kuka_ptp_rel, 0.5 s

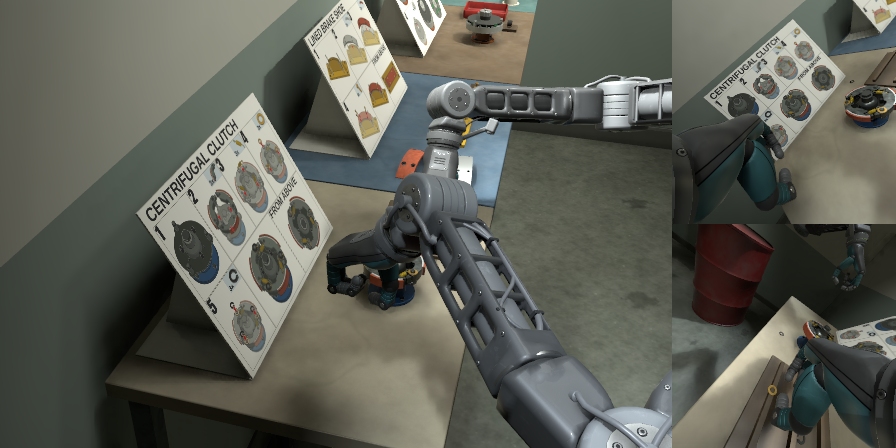R joints 45 49 -47 96 95 -78 -60, 502 -198 35, 0 1 -100, -5 100 1, 10, tips 17 29 106, 17 65 108, 6 44 74, -10 40 66. L joints 65 65 -60 121 63 -72 37, 521 228 160, 0 1 -100, -95 30 0, 7, tips 17 -31 107, 18 -63 108, 6 -43 74, -10 -40 66. Torso joints 289. Base. Camera 289 990 802, 28 -79 -55, -94 -34 1

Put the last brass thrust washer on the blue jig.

R: PTP_REL {A1 -1.82, A2 0.04, A3 -0.71, A4 0.45, A5 -1.38, A6 1.63, A7 -0.41}
R: GRIP(10.1)
